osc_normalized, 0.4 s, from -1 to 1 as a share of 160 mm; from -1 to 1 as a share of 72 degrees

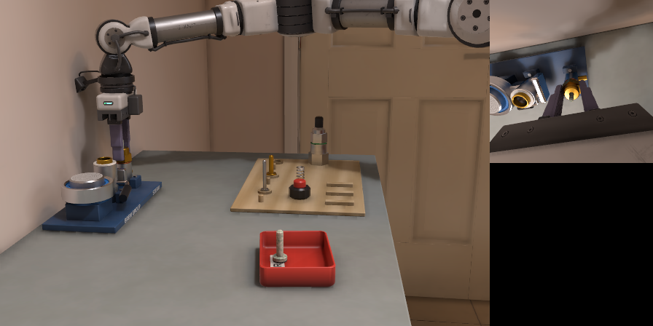R 903 -33 85, 0 1 -100, 6 -100 -1, 31. Base. Camera 474 1037 360, 16 -95 -26, -99 -16 -2

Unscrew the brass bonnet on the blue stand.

[0.001, 0.004, 0.000, 0.000, 0.000, 0.039, 0.26, 0.000, 0.000, 0.000]
